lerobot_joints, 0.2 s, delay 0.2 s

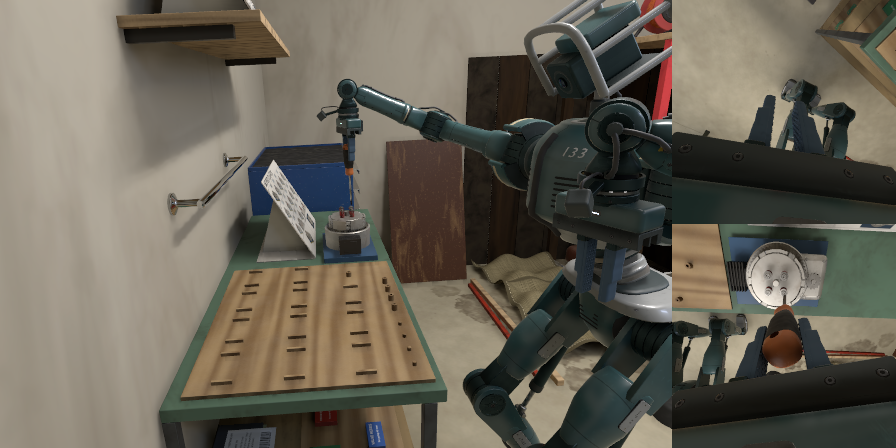R joints 112 66 -86 58 85 -115 -18, 451 -565 313, 1 0 -100, 16 -99 0, 33. L joints 94 86 -64 126 109 -113 62, 298 361 267, -1 0 -100, 30 -95 -1, 21. Torso joints 326. Base. Camera 703 823 536, -13 -94 -30, -99 16 -5
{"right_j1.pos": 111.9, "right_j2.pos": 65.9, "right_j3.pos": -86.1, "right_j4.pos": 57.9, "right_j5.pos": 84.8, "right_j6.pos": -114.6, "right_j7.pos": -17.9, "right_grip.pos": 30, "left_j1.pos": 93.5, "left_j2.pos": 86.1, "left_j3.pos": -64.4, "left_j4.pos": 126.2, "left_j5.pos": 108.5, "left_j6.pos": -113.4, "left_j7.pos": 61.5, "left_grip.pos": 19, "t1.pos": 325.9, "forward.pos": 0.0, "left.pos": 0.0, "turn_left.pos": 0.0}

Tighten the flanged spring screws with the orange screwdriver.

{"right_j1.pos": 110.2, "right_j2.pos": 66.9, "right_j3.pos": -85.5, "right_j4.pos": 59.4, "right_j5.pos": 85.2, "right_j6.pos": -113.2, "right_j7.pos": -9.7, "right_grip.pos": 24, "left_j1.pos": 93.5, "left_j2.pos": 85.7, "left_j3.pos": -64.4, "left_j4.pos": 126.1, "left_j5.pos": 108.5, "left_j6.pos": -113.5, "left_j7.pos": 61.8, "left_grip.pos": 19, "t1.pos": 325.6, "forward.pos": 0.1, "left.pos": -0.1, "turn_left.pos": 0.0}
